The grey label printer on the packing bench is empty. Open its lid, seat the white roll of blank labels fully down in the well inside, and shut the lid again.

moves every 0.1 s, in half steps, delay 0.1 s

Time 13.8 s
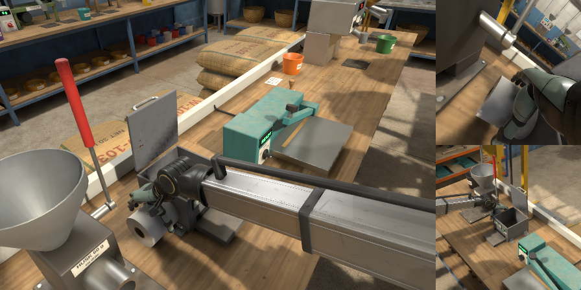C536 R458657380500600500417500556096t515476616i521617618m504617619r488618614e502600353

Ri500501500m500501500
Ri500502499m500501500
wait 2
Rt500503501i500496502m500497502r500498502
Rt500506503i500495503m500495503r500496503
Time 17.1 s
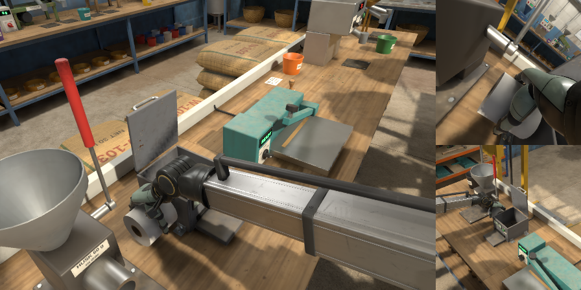C536 R460647373500600500417500556096t517492623i520604624m504601625r487601622e505589345

R522368448
R530368477500500502500
R539380519t496538502
R547404560501500504500
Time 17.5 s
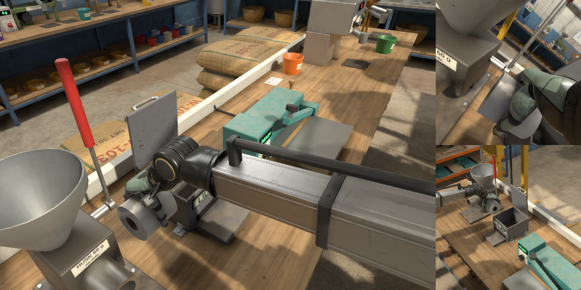C536 R463627366500600500417499556096t516491623i521604624m504601625r487601622e510572340

R549434596
R549460618503500504500
R546478631
R545494636503502504500
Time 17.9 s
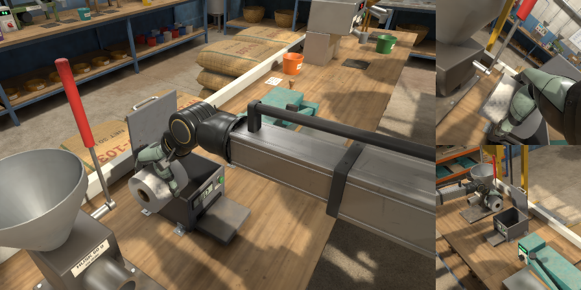C536 R470617380498600501417498556096t514490623i521603624m504601625r487601622e516565354

R542510634t500539502r500489502
R536532625503502504500
R524562605
R512592579502500502500
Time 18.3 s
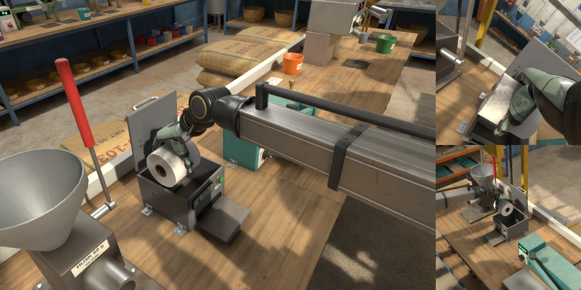C536 R476620401496600502418496557096t514491623i521603624m504601625r487601622e521570371

R500614549r501490501
R494622528
R491618514
R493606508t501538502
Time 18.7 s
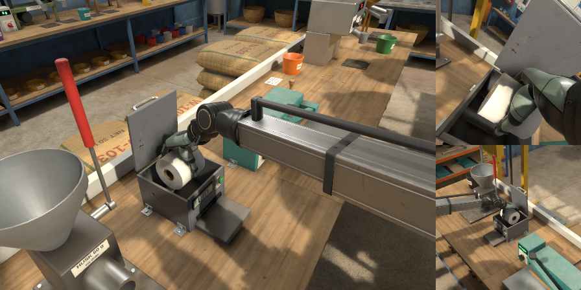C536 R477638409496600502418495556096t514491623i521603624m504601625r487601622e520586377

R495588503
R496570501
R498554500
R500534500
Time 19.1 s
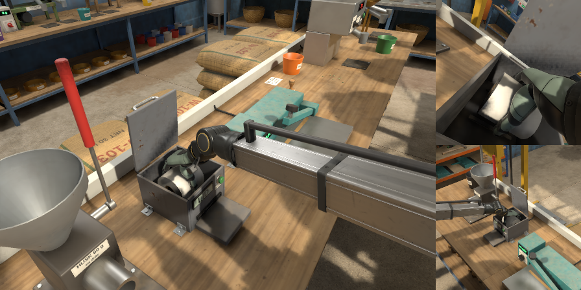C536 R476653410496600503418495556096t515491623i521603624m504601625r487601622e519598378

R502520500
hold
R500502500
hold
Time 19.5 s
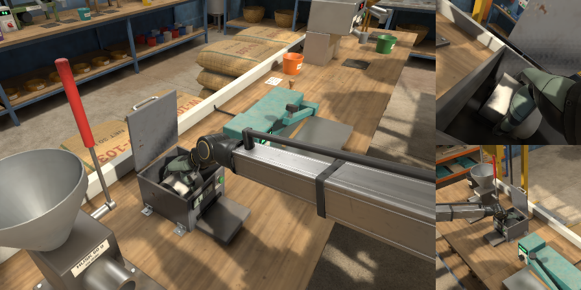C536 R476656410496600503418495556096t515491623i521603624m504601625r487601622e519600378

hold
Rt499522503i500487503m500489501r500494501
Rt500504501i500498501m500498500r500499500
R500500500t500499500i500500501m500501500r500501500
R500496500i500499500
R500482500i500497501r500501500
R502464500t500502501i500496502m500501500
R504438497t500500501i500499500m500504500r500504500
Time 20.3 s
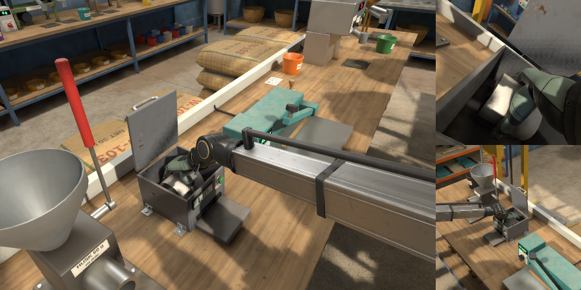C536 R475655410496600503418495556096t516485622i521607624m504602625r487603622e519598378

R507416496t500498499i500504498m500508498r500508498
R509406494t500496498i500505497m500508497r500508497
R509408494m500505498r500504498
R507434494i500501499m500501499
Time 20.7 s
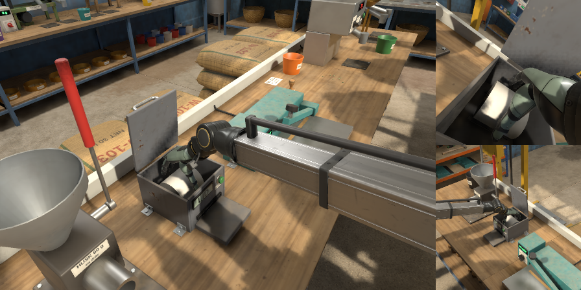C536 R476643409496600503418495556096t515483621i521610622m504610623r487611619e520587377

R505462497
hold
Rt500501500i500500501
hold
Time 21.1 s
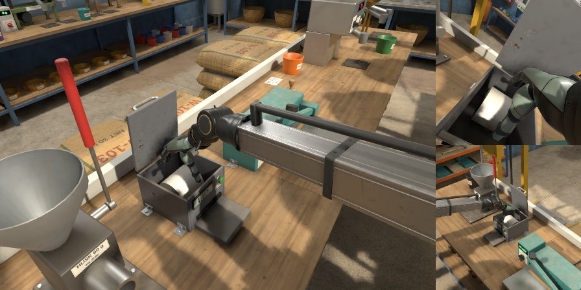C536 R477636409496600503418495556096t515483621i521610621m504610623r487611619e521583377

hold
R504466497t500501501i500496502m500499501r500499501
R507432494t500505503i500493503m500495503r500495502
R512392491t500508503i500490503m500492502r500492502
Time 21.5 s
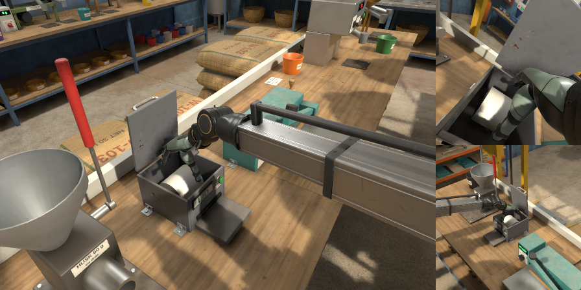C536 R477634409496600503418495556096t515484621i521609623m504610623r487610620e521579376

R516372490t500510502i500489501m500490501r500490501
R518360488t499510501i500490500m500490500r500489501
R518356488500500498500i500491499m500489500r500489500
R518354488t500504500i500491500m500489500r500489500
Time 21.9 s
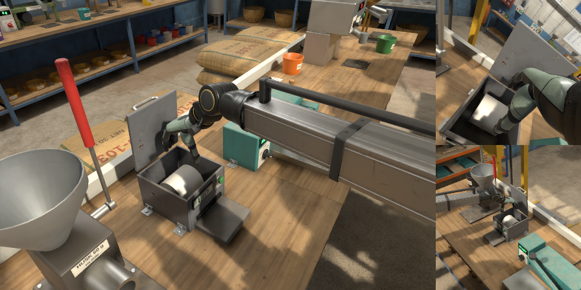C536 R480615407496600503418495556084t515496624i521594625m504598625r487598622e524562374

R518352488t500505500i500490500m500489500r500490500
R516352488t500508500i500490500m500489500r500490500
R512354491t500510500i500489500m500489500r500489500
R491364506t500510500i500489500m500489500r500489500
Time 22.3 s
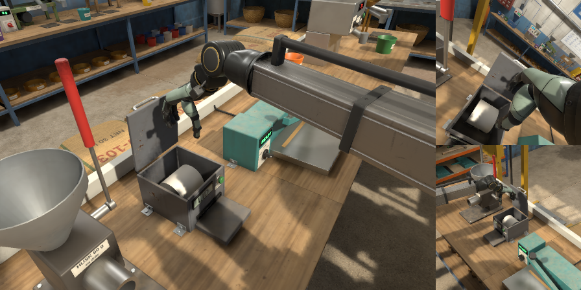C536 R483592405497600503418496557064t515504624i521582625m504583625r487584622e526541373

R465380526501500504500t500511500i500489500m500489500r500489500
R431414549503500505500t500511500i500490500m500489500r500489500
R405448565506500509500t500511500i500496500m500495500r500495500
R389478576506500509500t500511500i500497500m500496500r500496500
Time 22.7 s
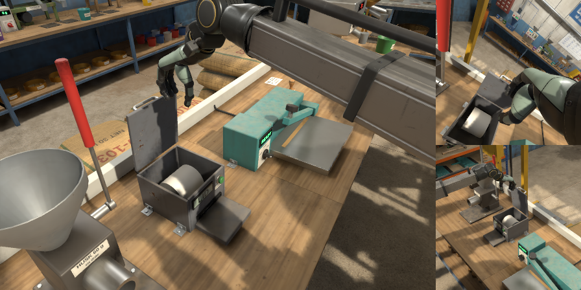C536 R477574409495600504418494556037t515517624i521568625m504569625r487570622e519528378

R386500579506500509500t500503500i500498500r500498500
R398532570t501514497i500489498m500493499
R416564558500500502500t500501500i500499500m500499500
R441584541500500498500t500501500i500501500m500499500
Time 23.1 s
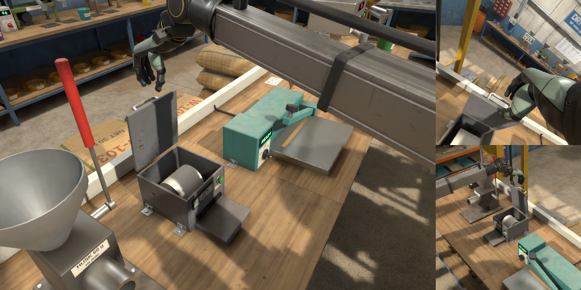C536 R460575421491599506418489556019t516529623i521562624m504564625r487567622e504532389

R463592526497500496500i500505501m500502500
R477580515t500500501
R486562509m500501500
R491538506
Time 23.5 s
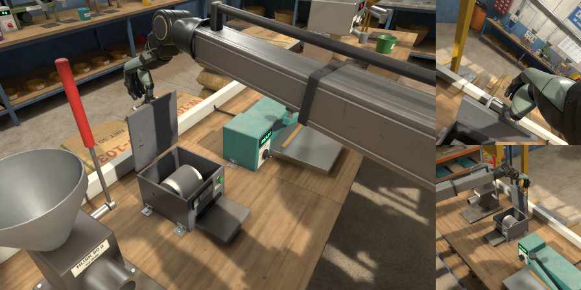C536 R453588425493600505418491556024t515527624i521566625m504566625r487567622e499543393

hold
hold
hold
hold
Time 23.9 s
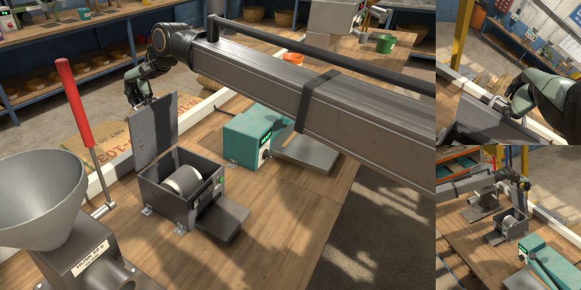C536 R452592426493600505418491556023t515527625i521566625m504566625r487567622e498545393

R518502488t500503499i500499500m500499500r500498500
R538506476t500506499i500496500m500496500r500495500
R563510458502500502500t500505500r500495500
R581514446i500496500m500496500r500495500
